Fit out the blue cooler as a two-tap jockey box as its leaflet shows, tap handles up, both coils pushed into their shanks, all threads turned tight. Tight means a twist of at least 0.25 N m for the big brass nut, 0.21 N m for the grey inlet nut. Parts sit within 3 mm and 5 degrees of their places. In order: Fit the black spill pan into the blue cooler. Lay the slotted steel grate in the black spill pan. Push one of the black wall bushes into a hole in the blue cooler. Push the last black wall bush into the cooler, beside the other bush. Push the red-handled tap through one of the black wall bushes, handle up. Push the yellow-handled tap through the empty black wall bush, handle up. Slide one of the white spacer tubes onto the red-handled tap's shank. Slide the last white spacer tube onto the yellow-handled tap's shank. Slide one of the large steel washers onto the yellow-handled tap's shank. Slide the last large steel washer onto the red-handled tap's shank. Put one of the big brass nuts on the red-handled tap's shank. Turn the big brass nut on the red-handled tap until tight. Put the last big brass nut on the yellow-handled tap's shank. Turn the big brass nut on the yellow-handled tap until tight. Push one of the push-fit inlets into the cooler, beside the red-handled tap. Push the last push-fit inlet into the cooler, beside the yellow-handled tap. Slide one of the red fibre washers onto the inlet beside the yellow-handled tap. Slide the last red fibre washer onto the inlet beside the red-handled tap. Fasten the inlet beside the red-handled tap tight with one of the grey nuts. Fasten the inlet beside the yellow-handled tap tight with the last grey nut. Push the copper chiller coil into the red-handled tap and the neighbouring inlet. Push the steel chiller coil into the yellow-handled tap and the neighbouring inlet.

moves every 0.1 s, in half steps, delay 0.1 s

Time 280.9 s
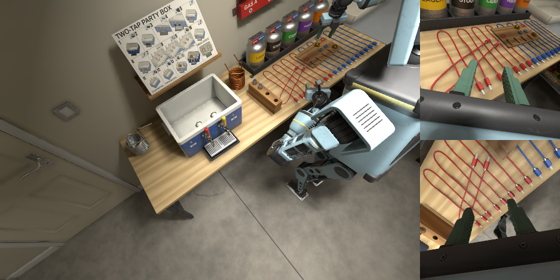C562 R631701498494600507600506502054e710645484 L610725440509535593600498491041e549734342

hold
hold
hold
R501504503502500501500
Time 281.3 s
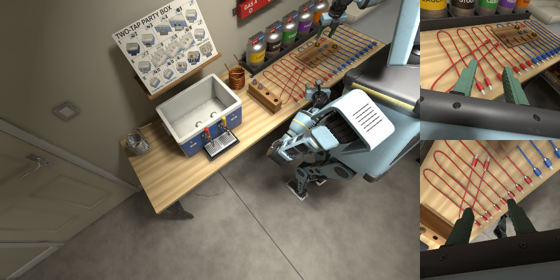C562 R631701498494600507600506502054e710645484 L610725440509535593600498491041e549734342

R512518523511498501500
R524538548522496501500
R536558571530496503500
R544570586538494504500
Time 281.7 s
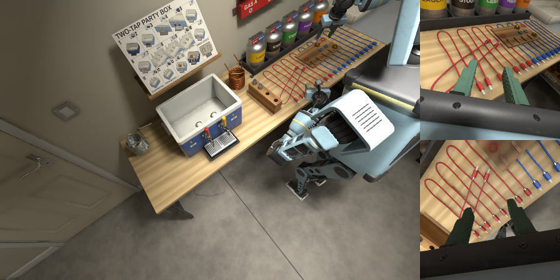C562 R637710510492597523600507506054e715648483 L610725440509535593600498491041e549734342

R546570591542494504500
R548570592542494504500e542534490
R546572591542494504500e537534491
R546570591544494505500e533538491
